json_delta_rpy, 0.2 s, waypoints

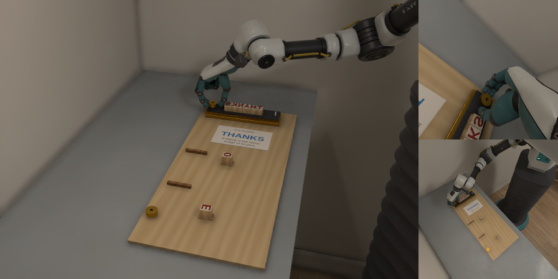R 445 -533 45, -1 -1 -100, 89 -45 -1, 28, tips 14 25 124, 24 68 126, 6 68 126, -10 40 65, -21 39 59. Base. Camera 774 592 654, -23 -81 -53, -96 26 1

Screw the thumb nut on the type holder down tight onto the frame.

{"arm": {"position": {"x": 0.3, "y": -1.1, "z": 0.3}, "rotation": {"roll": 0.3, "pitch": -0.7, "yaw": 21.5}, "thumb": {"thumb_x": 0.1, "thumb_y": 0.1, "thumb_z": 0.0}, "index": {"index_x": 0.0, "index_y": -0.1, "index_z": 0.0}, "middle": {"middle_x": 0.0, "middle_y": 0.1, "middle_z": 0.0}, "ring": {"ring_x": -0.1, "ring_y": -0.1, "ring_z": 0.0}, "little": {"little_x": 0.2, "little_y": 0.0, "little_z": -0.3}}, "base": {"forward": 0.1, "left": -0.1, "turn_left": 0.0}}
